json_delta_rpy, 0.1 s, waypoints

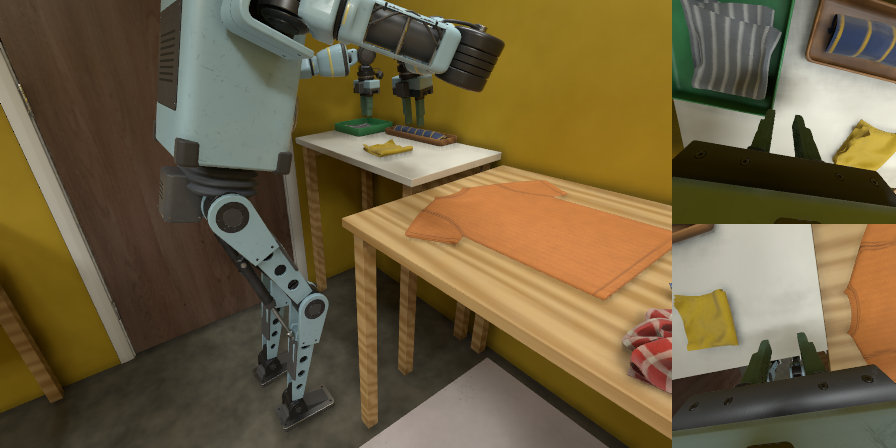R 447 -140 934, 16 0 -99, -2 -100 -1, 37. L 589 271 897, -1 0 -100, -2 -100 0, 26. Base. Camera -293 -889 1127, 46 77 -44, 84 -54 -6

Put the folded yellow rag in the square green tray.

{"right": {"position": {"x": -14.4, "y": -63.9, "z": 0.4}, "rotation": {"roll": -0.1, "pitch": -0.1, "yaw": -0.5}, "grip": 0.37}, "left": {"position": {"x": 0.2, "y": -0.5, "z": 1.2}, "rotation": {"roll": -0.1, "pitch": 0.1, "yaw": 0.1}}, "base": {"forward": -0.1, "left": 0.2, "turn_left": 0.0}}
